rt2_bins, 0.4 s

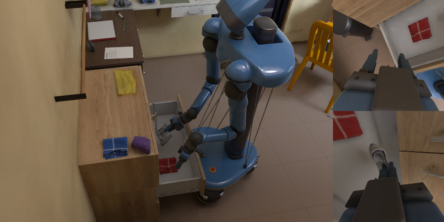R 389 -64 513, 78 0 -62, 62 0 78, 7. L 366 286 614, 35 0 -94, -54 -82 -20, 60. Base. Camera 643 1333 2124, -13 -70 -71, -98 17 1

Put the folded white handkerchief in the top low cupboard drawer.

0 149 128 101 128 137 128 237 128 128 128 128 128 128 93 128 128 128
